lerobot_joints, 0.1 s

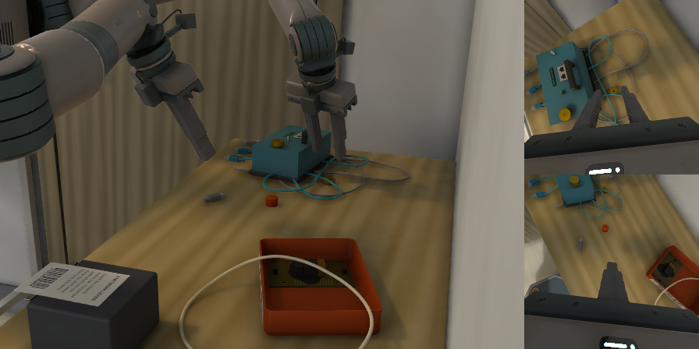R joints 87 21 -79 126 70 -82 47, 510 65 146, 29 38 -88, 84 -55 4, 0. L joints 110 38 -124 98 86 -86 129, 645 363 81, 5 43 -90, 96 -28 -8, 44. Torso joints 681. Base. Camera 944 -843 466, -32 88 -34, 94 35 2
{"right_j1.pos": 86.6, "right_j2.pos": 21.0, "right_j3.pos": -79.5, "right_j4.pos": 125.6, "right_j5.pos": 70.3, "right_j6.pos": -81.8, "right_j7.pos": 46.8, "right_grip.pos": 0, "left_j1.pos": 110.0, "left_j2.pos": 37.5, "left_j3.pos": -124.3, "left_j4.pos": 97.5, "left_j5.pos": 86.2, "left_j6.pos": -86.3, "left_j7.pos": 129.1, "left_grip.pos": 35, "t1.pos": 681.4, "forward.pos": 0.0, "left.pos": 0.0, "turn_left.pos": 0.0}

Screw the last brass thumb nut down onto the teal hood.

{"right_j1.pos": 86.7, "right_j2.pos": 21.0, "right_j3.pos": -79.5, "right_j4.pos": 125.6, "right_j5.pos": 70.3, "right_j6.pos": -81.8, "right_j7.pos": 46.8, "right_grip.pos": 0, "left_j1.pos": 108.0, "left_j2.pos": 32.8, "left_j3.pos": -127.0, "left_j4.pos": 98.1, "left_j5.pos": 80.7, "left_j6.pos": -90.9, "left_j7.pos": 141.0, "left_grip.pos": 35, "t1.pos": 681.0, "forward.pos": 0.1, "left.pos": 0.0, "turn_left.pos": 0.0}
